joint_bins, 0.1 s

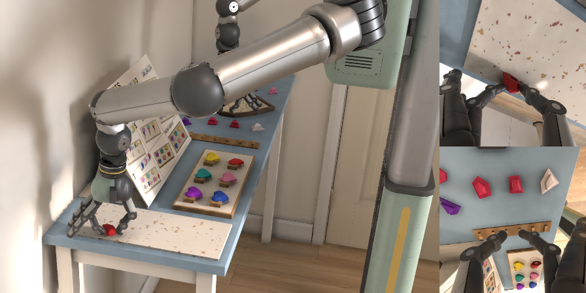R joints 86 64 -114 108 -61 -1 -48, 424 -329 893, -7 14 -99, -100 1 7, 19, tips 0 -19 144, 23 103 129, 0 18 146, -23 99 132. L joints 69 44 -95 77 -65 -13 144, 557 323 827, 5 3 -100, -92 -39 -5, 22, tips 0 21 145, 23 -89 139, 0 -19 146, -23 -90 139. Torso joints 837. Base. Camera 77 1500 1669, 17 -88 -44, -97 -22 5

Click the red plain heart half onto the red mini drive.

128 128 128 128 128 128 128 38 128 128 128 128 128 128 128 128 128 128 128 128 129 129 129 130 126 128 129 15 128 128 128 128 129 129 128 128 128 128 128 128 128 128 128 128
